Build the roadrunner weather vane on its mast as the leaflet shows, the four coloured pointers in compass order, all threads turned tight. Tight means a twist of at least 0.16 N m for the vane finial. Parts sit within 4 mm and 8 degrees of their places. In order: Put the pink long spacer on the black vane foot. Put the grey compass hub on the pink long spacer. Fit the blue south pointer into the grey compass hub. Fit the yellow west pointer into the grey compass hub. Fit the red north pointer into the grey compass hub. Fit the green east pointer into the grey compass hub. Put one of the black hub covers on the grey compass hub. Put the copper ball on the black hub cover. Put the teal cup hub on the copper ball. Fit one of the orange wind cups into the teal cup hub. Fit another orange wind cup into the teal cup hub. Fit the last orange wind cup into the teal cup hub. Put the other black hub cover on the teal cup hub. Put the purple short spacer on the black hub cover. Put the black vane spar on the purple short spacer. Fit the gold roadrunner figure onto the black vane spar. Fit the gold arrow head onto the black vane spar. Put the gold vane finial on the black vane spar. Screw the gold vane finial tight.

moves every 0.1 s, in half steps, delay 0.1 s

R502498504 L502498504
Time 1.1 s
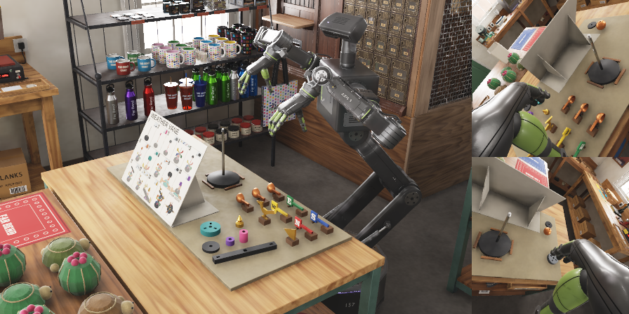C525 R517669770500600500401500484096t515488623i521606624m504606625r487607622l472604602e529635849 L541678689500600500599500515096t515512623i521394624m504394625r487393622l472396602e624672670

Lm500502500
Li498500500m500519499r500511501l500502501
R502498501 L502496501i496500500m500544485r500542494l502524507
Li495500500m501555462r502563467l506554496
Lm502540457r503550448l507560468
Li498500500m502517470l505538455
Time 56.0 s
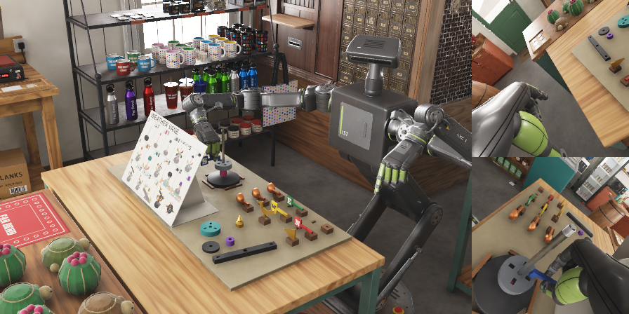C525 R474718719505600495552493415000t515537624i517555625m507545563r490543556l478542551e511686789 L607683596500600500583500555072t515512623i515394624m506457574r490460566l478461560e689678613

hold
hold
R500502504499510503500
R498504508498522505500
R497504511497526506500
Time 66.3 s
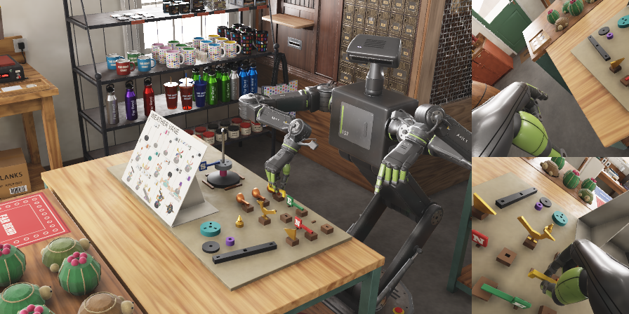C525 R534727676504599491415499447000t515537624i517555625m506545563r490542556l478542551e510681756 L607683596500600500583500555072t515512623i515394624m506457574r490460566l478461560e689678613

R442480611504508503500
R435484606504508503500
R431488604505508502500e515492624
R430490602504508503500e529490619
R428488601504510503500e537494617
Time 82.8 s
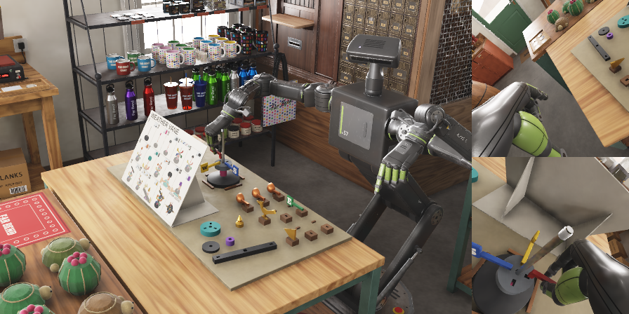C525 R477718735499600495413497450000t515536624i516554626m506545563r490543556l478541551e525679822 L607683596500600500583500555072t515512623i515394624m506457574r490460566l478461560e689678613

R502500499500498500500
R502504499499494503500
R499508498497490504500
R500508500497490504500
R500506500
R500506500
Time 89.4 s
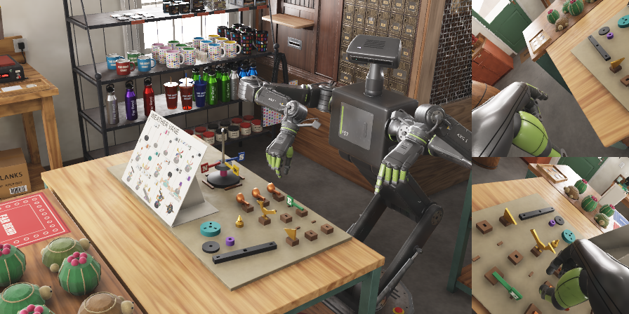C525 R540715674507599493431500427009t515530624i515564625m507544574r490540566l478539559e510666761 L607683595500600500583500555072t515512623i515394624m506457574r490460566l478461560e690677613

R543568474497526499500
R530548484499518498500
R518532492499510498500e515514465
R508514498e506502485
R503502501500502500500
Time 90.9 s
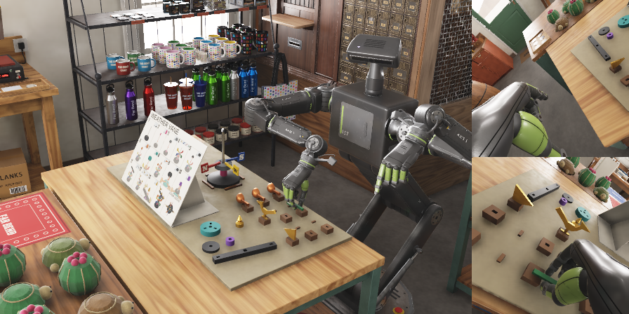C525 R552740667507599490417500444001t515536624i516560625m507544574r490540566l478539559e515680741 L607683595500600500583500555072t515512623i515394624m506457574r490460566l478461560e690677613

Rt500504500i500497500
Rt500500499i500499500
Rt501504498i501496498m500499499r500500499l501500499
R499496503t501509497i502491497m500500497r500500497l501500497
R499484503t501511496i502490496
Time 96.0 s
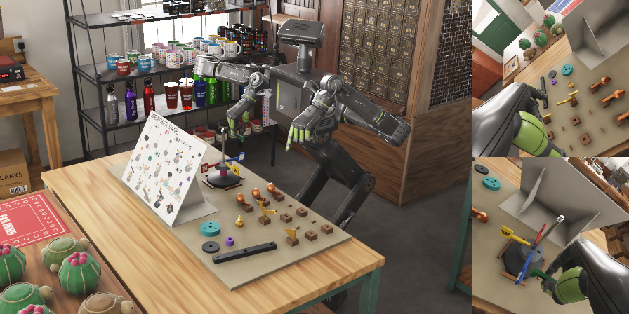C525 R500706747503600494415499447000t515539624i516557625m507545563r490542556l478542551e462657815 L551683669500600501584500555072t515512623i515394624m506457574r490460566l478461560e633677687

hold
hold
hold
hold
R486506496
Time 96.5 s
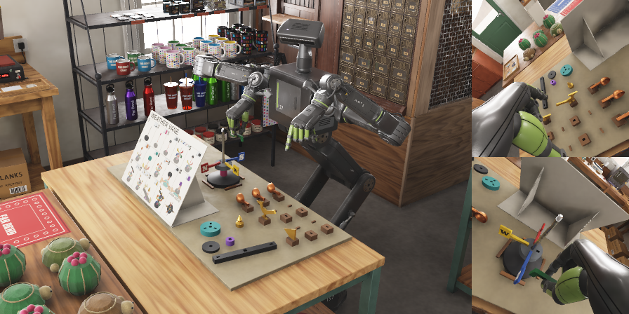C525 R500706747503600493415499447000t515539624i516557625m507545563r490542556l478542551e462657816 L551683669500600500584500555072t515512623i515394624m506457574r490460566l478461560e633677687

R470516487501502502500
R448530472502504503500
R433540462503504505500
R433542462503504505500
R441536469502502503500
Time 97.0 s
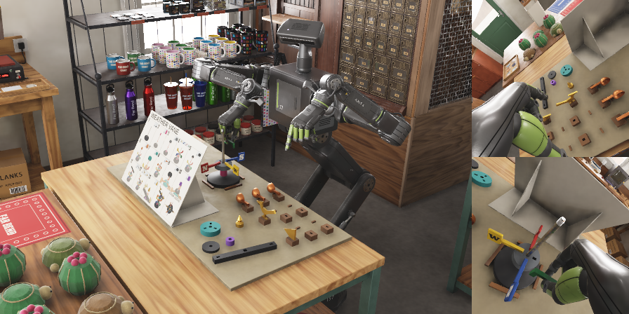C525 R489712741500600495414498449000t515539624i516557625m507545563r490542556l478542551e461661816 L551683669500600500584500555072t515512623i515394624m506457574r490460566l478461560e633677687

R458524478502502503500e501512493
R474514487e504502491
R490504494
hold
R499498503
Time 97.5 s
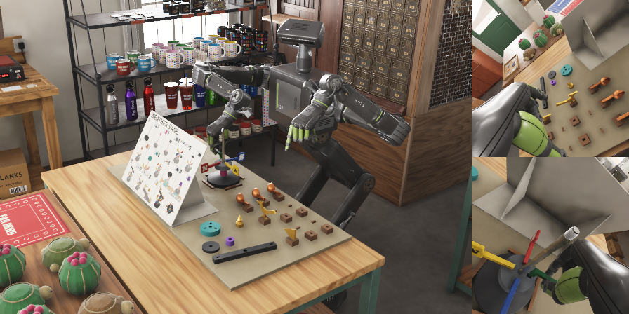C525 R479719735498600497413497450000t515539624i516557625m507545563r490542556l478542551e461664815 L550683669500600500584500555072t515512623i515394624m506457574r490460566l478461560e633677687

hold
hold
R499502503501494502500
R499506503502490503500
R499510503502488503500t502509497r500501500
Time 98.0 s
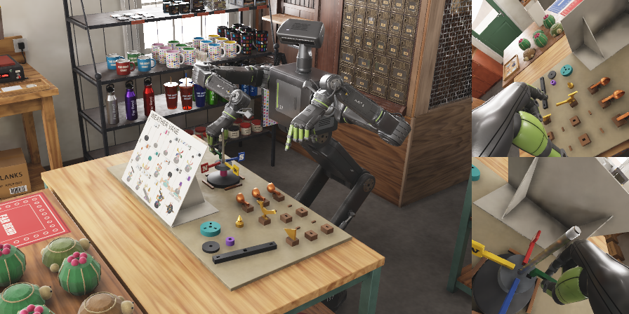C525 R479719735497600497415496448000t515539624i516557625m507545563r490542556l478542551e461665815 L550683669500600500584500555072t515512623i515394624m506457574r490460566l478461560e633677687

R501508502
R501504502
R501504502
R501506502
R499504503
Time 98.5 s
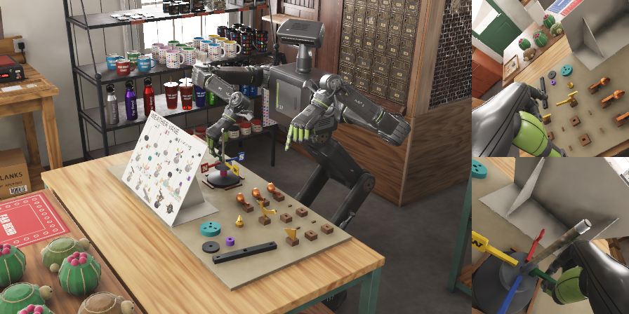C525 R479722735496600498417496444000t516539624i516557625m507545563r490543556l478542551e460666815 L550683669500600500584500555072t515512623i515394624m506457574r490460566l478461560e633677687

hold
R502500503
hold
R501498502
R501496502
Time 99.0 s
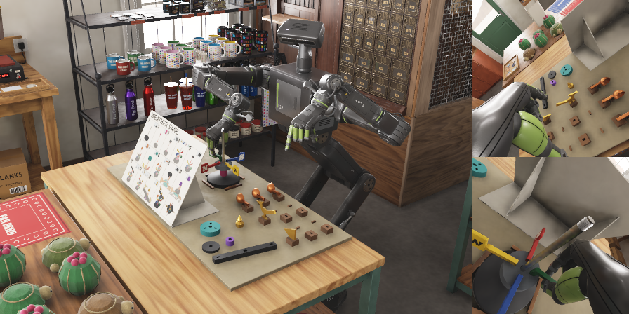C525 R479723735496600498417496445000t515539624i516557625m507545563r490543556l478542551e460666815 L550683669500600500584500555072t515512623i515394624m506457574r490460566l478461560e633677687

R501490502
R501484502500498500500
R501482502
R499484503
R499490503
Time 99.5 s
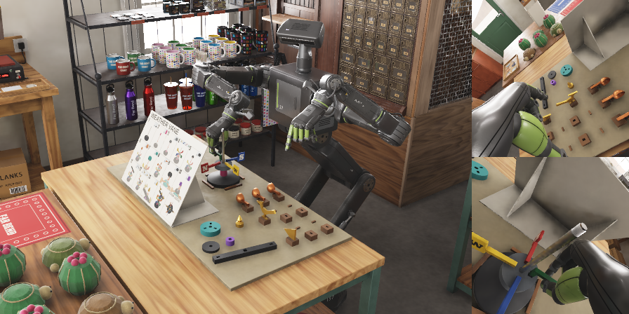C525 R479720735496600498417496444000t516539624i516557625m507545563r490543556l478542551e460665816 L551683669500600500584500555072t515512623i515394624m506457574r490460566l478461560e633677687

hold
hold
R502500503
R502504503501498502500
R499508503504496503500
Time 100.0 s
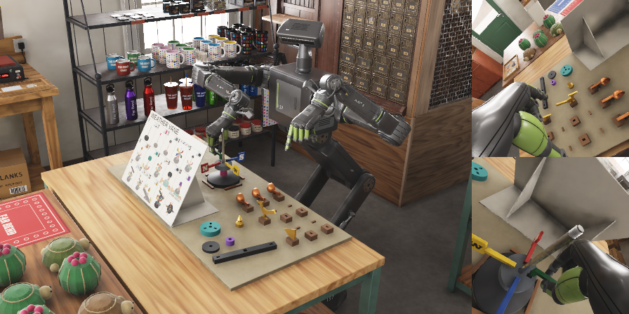C525 R479720735496600498417496444000t516539624i516557625m507545563r490543556l478542551e460665816 L550683669500600500584500555072t515512623i515394624m506457574r490460566l478461560e633677687

R499506503503496501500
R501504502
R501506502
R502508503
hold
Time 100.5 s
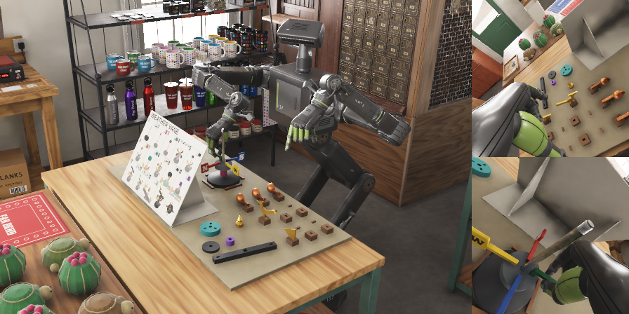C525 R479722735496600500419496442000t516539624i516557625m507545563r490543556l478542551e460666815 L550683669500600500584500555072t515512623i515394624m506457574r490460566l478461560e633677687

hold
R499498503
hold
hold
R501502502
R501506502
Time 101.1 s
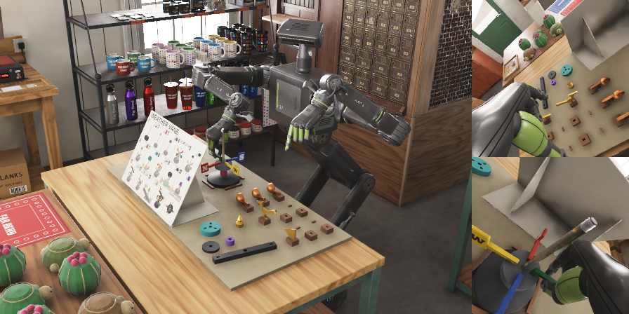C525 R479723735496600500419496442000t516539624i516557625m507545563r490543556l478542551e460666815 L550683669500600500584500555072t515512623i515394624m506457574r490460566l478461560e633677687

R501508502
R501506502500502500500
R503502505500510500500
R506498506498516501500
R507496505498518501500e510494481
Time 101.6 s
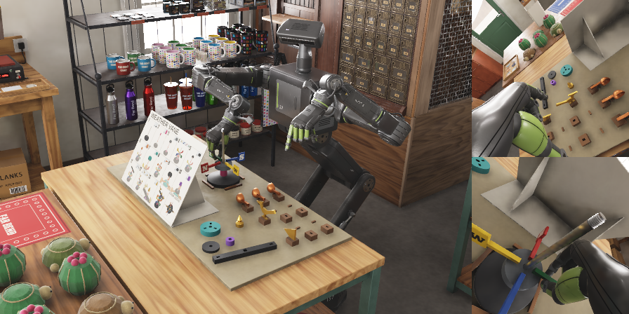C525 R479725735496600500417496444000t516539624i516557625m507545563r490543556l478542551e460668814 L550683669500600500584500555072t515512623i515394624m506457574r490460566l478461560e633677687

R507498505500514500500
R502500503500500500500
R496502500500486500500t501507498i501492498
R496500500500488500500t500502499i500497499
Rt500499500i500501500
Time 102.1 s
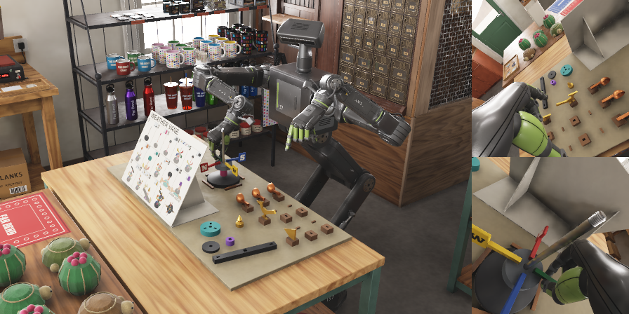C525 R479725735496600500415496448000t516539624i516557625m507545563r490543556l478542551e461667813 L551683669500600500584500555072t515512623i515394624m506457574r490460566l478461560e633677687

R501498502t500498500i500503500
Ri500502500
hold
Rt500498500i500499500m500500501r500500501l500500501
Rt500497500i500501500m500498504r500499502l500499504
Rm500499503r500498506l500499503
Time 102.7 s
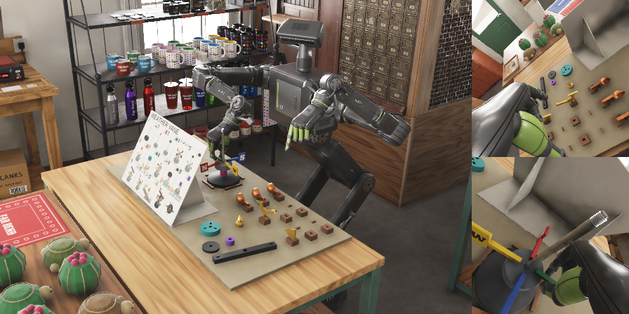C525 R479725735495600500415496447001t515536624i516559625m507545563r490543556l478542551e461667813 L551683669500600500584500555072t515512623i515394624m506457574r490460566l478461560e633677687

Rt500498500m499499507r500499504l501498505
Rm499500505l500500503
R499494503t500496500i499503500r500500502l500500503
R502480503m500500502l500500502
R500464504t500497501m500500502r500500502
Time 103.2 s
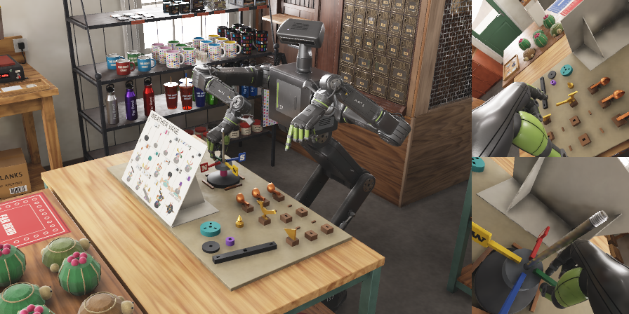C525 R479725735496600500415496447005t515532624i516561625m506543571r490541562l478540557e461667814 L550683669500600500584500555072t515512623i515394624m506457574r490460566l478461560e633677687

R497458515500498500500m500500502r500500502l501500501
R488460532500496500500t500493500i500507500m500500502r500500502l501500501
R470470560501492497500t500482500i500519500r500500502e477484570
R452480586501488497500t500478500i500522501m500500501l500499501e470488606
R435484600499484498500i500516500r500499501e473498632
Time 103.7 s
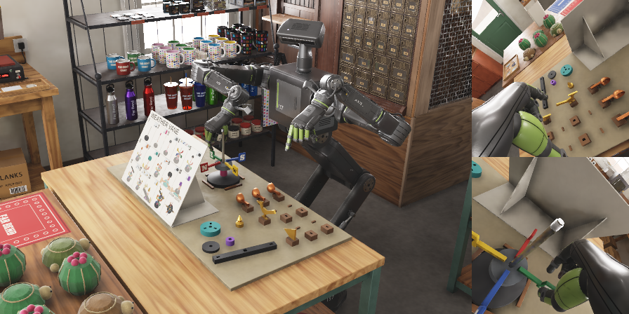C525 R476716741496600500417496444020t515522625i515571625m506543574r490541565l479540559e458663822 L551683669500600500584500555072t515512623i515394624m506457574r490460566l478461560e633677687

R423484605501482497500e482508645
R411486595501480497500e496514642
R400490583501480497500
R389494564501478497500
R378500545502476499500
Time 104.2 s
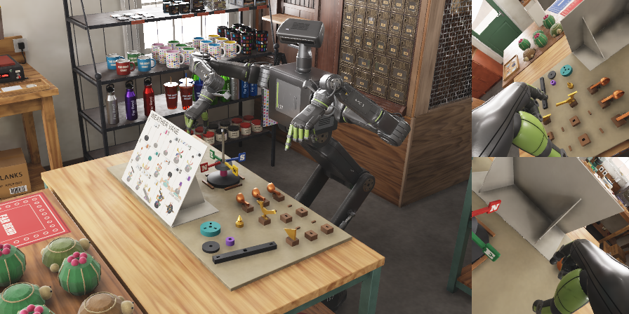C525 R454712766498600499428498431044t515506625i515587625m506543574r490540566l478539560e455665860 L550683670500600500584500555072t515512623i515394624m506457574r490460566l478461560e633678687

R375514522502476499500
R375528501502478499500
R380542482500480500500e488520458
R388554466500480500500
R398564456500482500500
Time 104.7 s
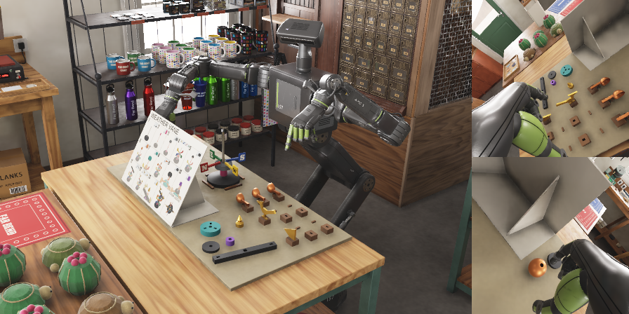C525 R421717770500600499443499418044t515506625i515587625m506543574r490540566l478539560e455671864 L550683669500600500584500555072t515512623i515394624m506457574r490460566l478461560e633678687

R409566448500484500500
R425562448501488502500
R441552452501490502500
R463536466
R478524478499496503500
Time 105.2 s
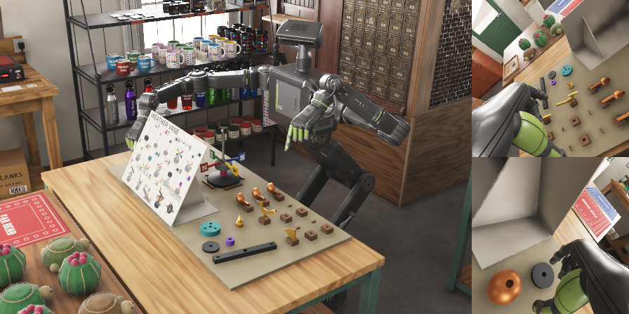C525 R397734757501600500454500411044t515506625i515587625m506543574r490540566l478539560e453682839 L550683669500600500584500555072t515512623i515394624m506457574r490460566l478461560e633677687

R491510489
R501502497500498500500
hold
hold
hold
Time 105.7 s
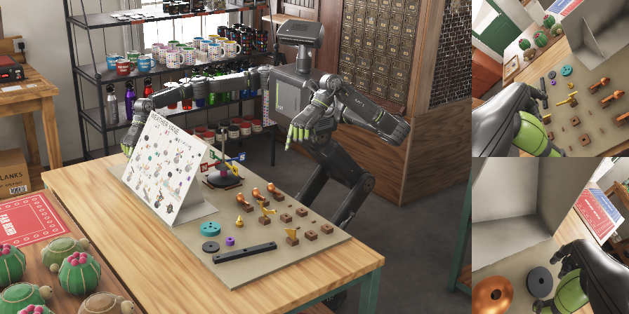C525 R394737754500600500456500410044t515506625i515587625m506543574r490540566l478539560e455685831 L550683669500600500584500555072t515512623i515394624m506457574r490460566l478461560e633678687

hold
hold
R503498501
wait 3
R499500503
R499506503498500501500
R502510503
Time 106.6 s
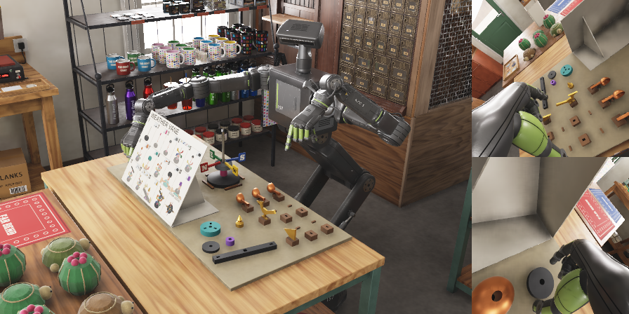C525 R394738754500600500456500410044t515506625i515587625m506543574r490540566l478539560e455685831 L550683669500600500584500555072t515512623i515394624m506457574r490460566l478461560e633677687

R502510503498500501500
R499508503
R499508503497500499500
R501508502
R501510502498502501500
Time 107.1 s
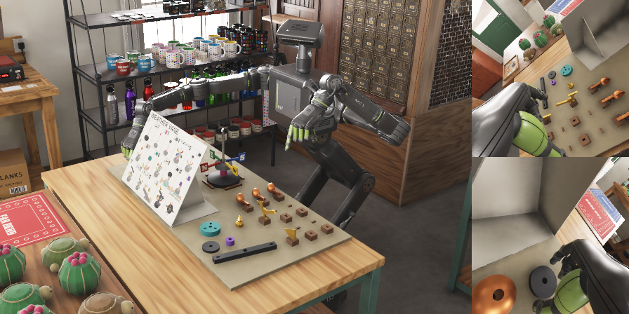C525 R394741754500600499456499410044t515506625i515587625m506543574r490540566l478539560e455687831 L550683669500600500584500555072t515512623i515394624m506457574r490460566l478461560e633677687

R501508502
R500504504498500501500
R500500504
R501500502
R501502502
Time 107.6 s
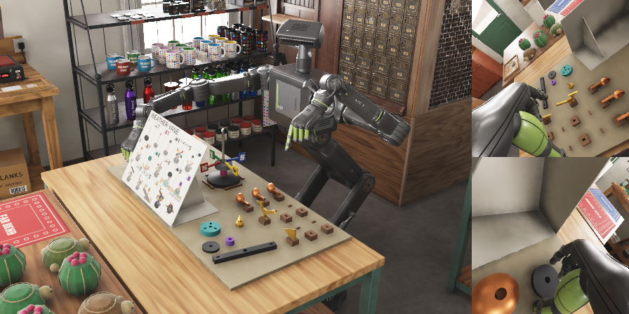C525 R394743754499600497456497410044t515506625i515587625m506543574r490540566l478539560e455688832 L550683669500600500584500555072t515512623i515394624m506457574r490460566l478461560e633677687

R501498502
Rt500501500
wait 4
Rt500503500i499496500
Rt500504500i500494500
Rt500504500
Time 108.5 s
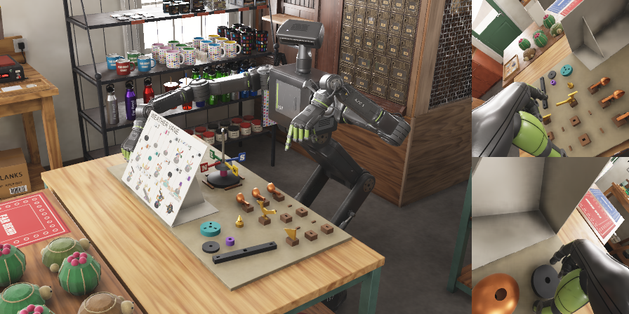C525 R394743754499600497456497410043t515506624i515586625m506543574r490540566l478539560e455688832 L550683669500600500584500555072t515512623i515394624m506457574r490460566l478461560e633677687

Rt500504500i500495500
R501500502t500504500i500495500
Rt500504500i500495500
Rt500504500i500495500
Rt500504500i500495500
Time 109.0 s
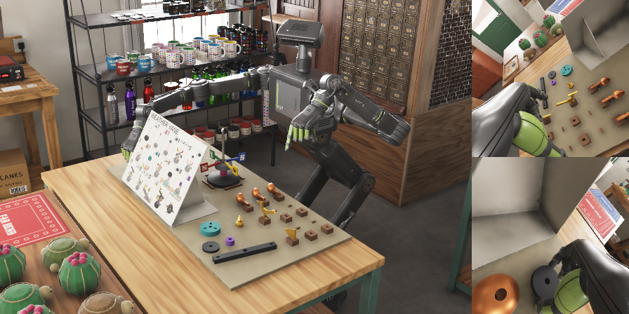C525 R394743754499600497456497410036t515510624i515578625m506543574r490540566l478539560e455688832 L550683669500600500584500555072t515512623i515394624m506457574r490460566l478461560e633677687

Rt500505500i500501500
Rt500503500i500497500
Rt501508500i501493499m500500498r500501498l501500498
Rt501513499i501488498m500500497r500500497
Rt501514499i501489498m500500497r500500497l501501497
Rt501515498i501489498m500500497r500500497
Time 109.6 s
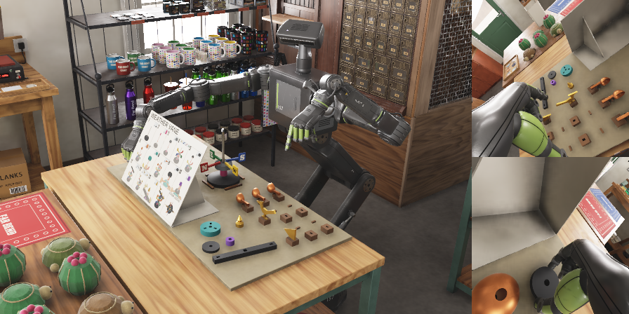C525 R394743754500600498456498410033t515510625i515574625m506543572r490540564l479539558e455688832 L550683669500600500584500555072t515512623i515394624m506457574r490460566l478461560e633677687

Rm500500497r500500497l501500498
Rm500500497r500500497l500500498
Rt501514499m500500497r500500497l500500498
hold
Rm500500497r500501497l500501498
hold
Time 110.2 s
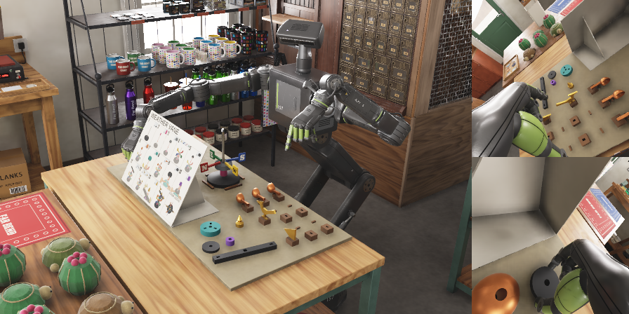C525 R394743754500600498456498410032t515511624i515574625m506544567r490540559l479540554e455688832 L550683669500600500584500555072t515512623i515394624m506457574r490460566l478461560e633677687

hold
Rm500501498r500501499l500501498
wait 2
R501498502m500501499r499501499
R501488502
R499476503
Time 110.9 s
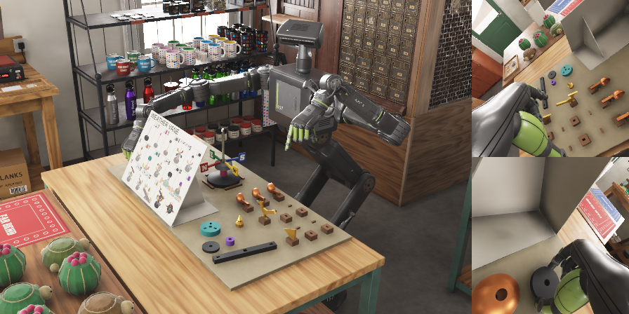C525 R394743754500600498456498410033t514511624i515574625m506545563r490542556l478542551e455688832 L550683669500600500584500555072t515512623i515394624m506457574r490460566l478461560e633677687

R499476503
hold
R502496503
hold
R500496504
R509484511
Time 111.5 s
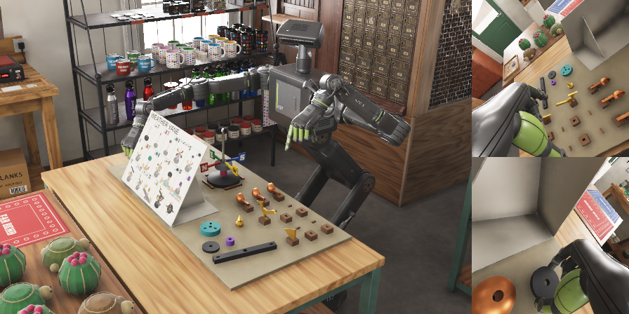C525 R394740754499600497456497410033t514512624i515574625m506545562r490542556l478542551e454687832 L550683669500600500584500555072t515512623i515394624m506457574r490460566l478461560e633678687

R521468521
R535442538500498500500
R549416551
R558402559e500450594 Le500496500
R565396562499498498500e508450592
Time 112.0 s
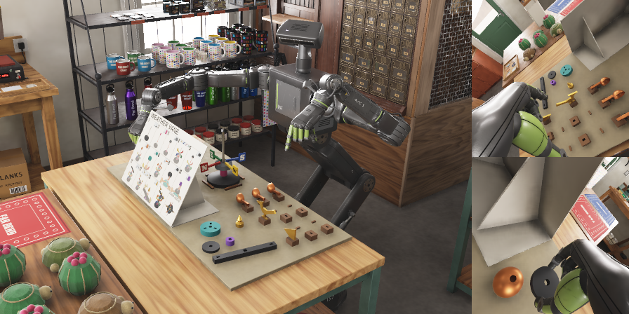C525 R402725762499600497457497410033t515512624i515574625m506545562r490542556l478542551e453681847 L550683669500600500584500555072t515512623i515394624m506457574r490460566l478461560e633678687

R566394562e512452578
R565394560501498497500
R574396550501496497500
R582398537
R593406510502494499500
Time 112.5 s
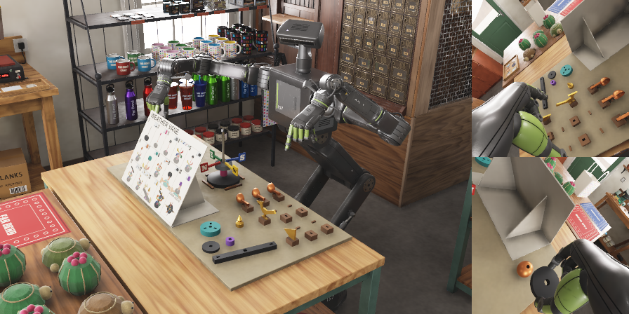C525 R421698777499600497459497409033t515512624i515574625m506545562r490542556l478542551e456669869 L550683670500600500584500555072t515512623i515394624m506457574r490460566l478461560e633677687

R601416485502494499500
R605434455502494499500e501456472
R604454433500494500500e496456447
R601472414500494500500e493460426
R593486405500494500500e494464412
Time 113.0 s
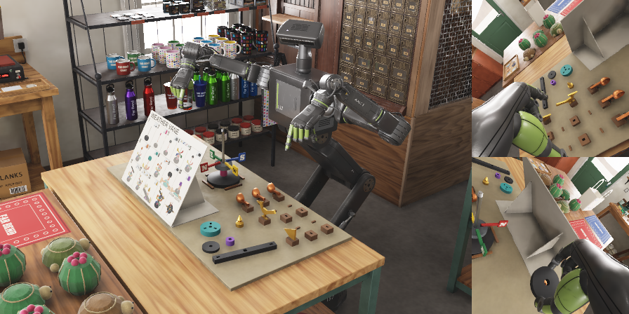C525 R448681767499600498463497407033t515512624i515574625m506545562r490542556l478542551e458659866 L550683669500600500584500555072t515512623i515394624m506457574r490460566l478461560e633677687

R589496400500494500500e498468402
R586498400500494500500e505472399
R586496400500494500500e514474394
R585496402500494500500e521476394
R578502413498494501500e524484404
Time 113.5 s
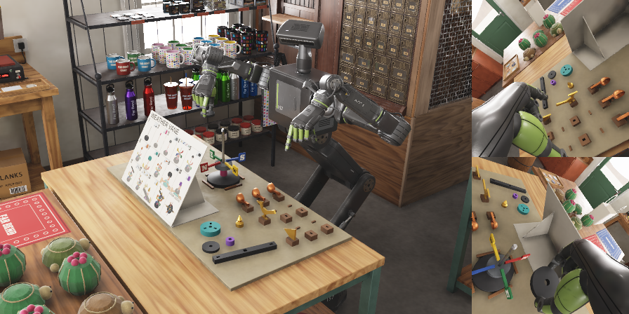C525 R472680740499600499469499405033t515512624i515574625m506545562r490542556l478542551e458650839 L550683669500600500584500555072t515512623i515394624m506457574r490460566l478461560e633677687

R565512427e524492420
R543520453499496498500e516504446
R524522477e507508471
R508516493498500501500
hold
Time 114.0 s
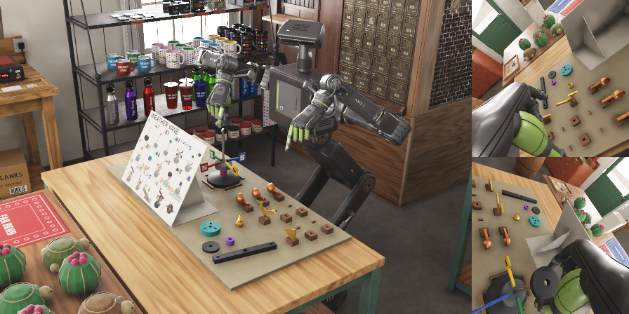C525 R485685725500600499472499404033t515512624i515574625m506545562r490542556l478542551e463649821 L550683669500600500584500555072t515512623i515394624m506457574r490460566l478461560e633677687

hold
hold
hold
hold
hold
R498496505
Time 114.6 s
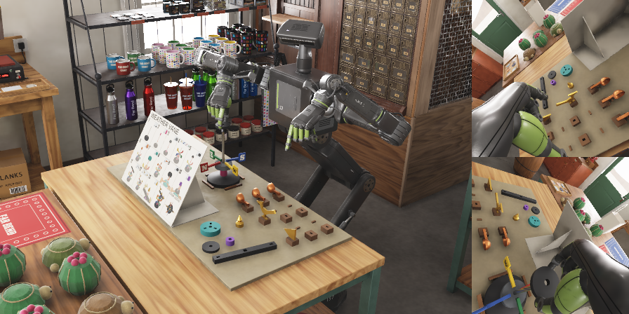C525 R485686725499600499471498404033t515512624i515574625m506545562r490542556l478542551e463649820 L550683669500600500584500555072t515512623i515394624m506457574r490460566l478461560e633677687

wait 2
R502498503
hold
R501502502
R503506501497500499500
R504508503
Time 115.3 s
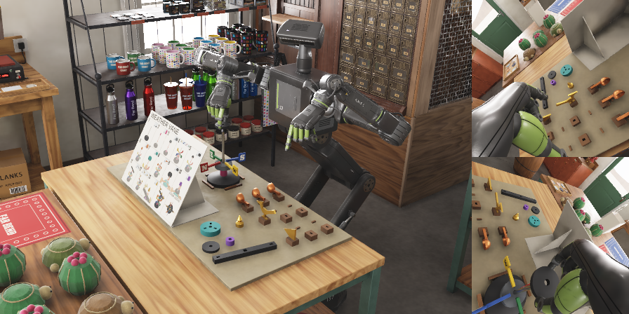C525 R485686725499600498471498404033t515512624i515574625m506545562r490542556l478542551e463649821 L551683669500600500584500555072t515512623i515394624m506457574r490460566l478461560e633677687

R502508503
R501506502
R501508502
R501508502
R502508503
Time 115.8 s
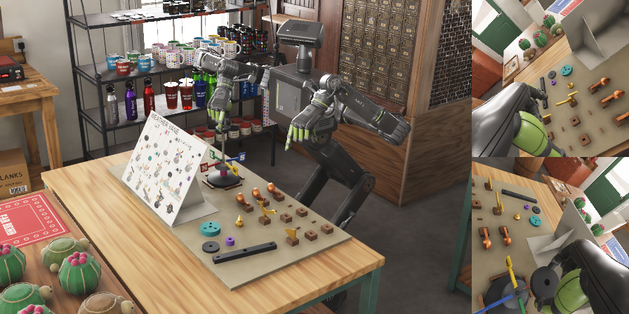C525 R485689725500600498471498404033t515512624i515574625m506545562r490542556l478542551e462651821 L550683669500600500584500555072t515512623i515394624m506457574r490460566l478461560e633677687

R502504503
hold
Rt502514499i501488498r500501500
hold
R499498503499500498500
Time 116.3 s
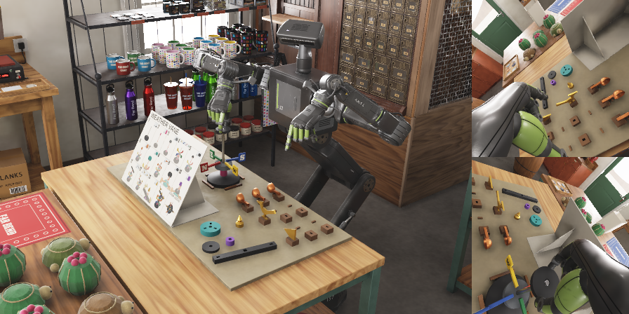C525 R485690725500600498471497404033t515512624i515574625m506545562r490543556l478542551e462651821 L550683669500600500584500555072t515512623i515394624m506457574r490460566l478461560e633677687

R497504504496500489500
R496512505492498477500
R494522506489498463500
R492532507485498453500
R493542504488500461500
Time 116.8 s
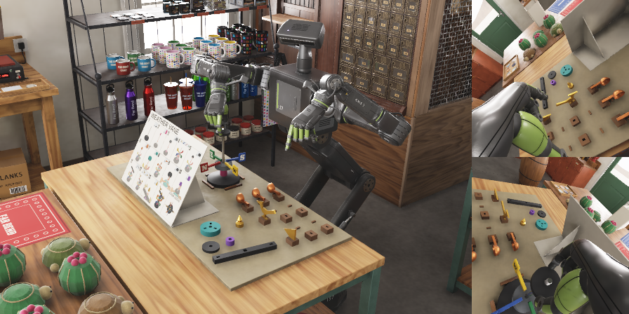C525 R485693725520598491472497404033t515512624i515574625m506545562r490543556l478542551e459658824 L550683669500600500584500555072t515512623i515394624m506457574r490460566l478461560e633677687

R497552504494500476500e487548518
R502562503496500489500
R504570503498500497500
R503574501
R501572502
